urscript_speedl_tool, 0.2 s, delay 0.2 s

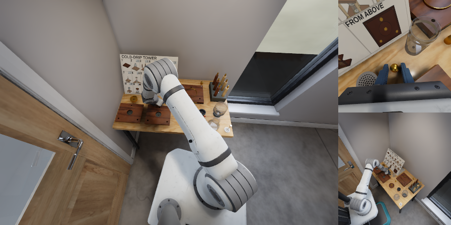R -65 824 600, 31 84 46, 83 1 -56, 31. Camera 844, 0 85 52, 100 0 0

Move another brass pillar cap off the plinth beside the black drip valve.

speedl(in_tool([0.132, 0.010, -0.174, 0.01, -0.10, -0.07]), a=5)
rq_move(167)
